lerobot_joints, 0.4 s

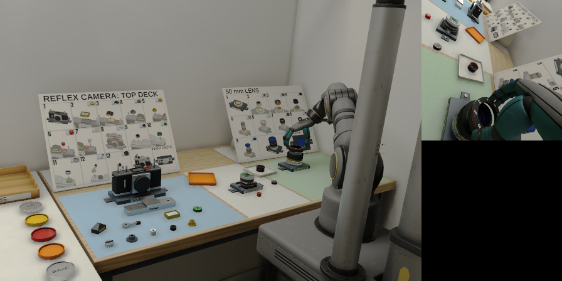R joints 37 59 -13 45 48 86 -106, 517 -279 81, 1 0 -100, 59 80 1, 49, tips 13 9 105, 18 71 105, 3 71 105. Torso joints 473. Base. Camera -487 790 499, 80 -54 -28, -55 -84 6
{"j1.pos": 37.2, "j2.pos": 58.6, "j3.pos": -13.3, "j4.pos": 44.9, "j5.pos": 48.4, "j6.pos": 86.2, "j7.pos": -105.8, "grip.pos": 61, "thumb_x.pos": 12.9, "thumb_y.pos": 9.3, "thumb_z.pos": 104.6, "index_x.pos": 17.7, "index_y.pos": 71.1, "index_z.pos": 105.2, "middle_x.pos": 3.2, "middle_y.pos": 70.6, "middle_z.pos": 105.3, "t1.pos": 473.3, "forward.pos": 0.0, "left.pos": 0.0, "turn_left.pos": 0.0}

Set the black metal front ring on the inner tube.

{"j1.pos": 37.2, "j2.pos": 59.1, "j3.pos": -13.1, "j4.pos": 45.8, "j5.pos": 48.4, "j6.pos": 85.1, "j7.pos": -106.8, "grip.pos": 42, "thumb_x.pos": 14.5, "thumb_y.pos": 31.8, "thumb_z.pos": 100.6, "index_x.pos": 17.2, "index_y.pos": 54.8, "index_z.pos": 103.2, "middle_x.pos": 3.2, "middle_y.pos": 62.8, "middle_z.pos": 104.1, "t1.pos": 473.3, "forward.pos": 0.0, "left.pos": 0.0, "turn_left.pos": 0.0}
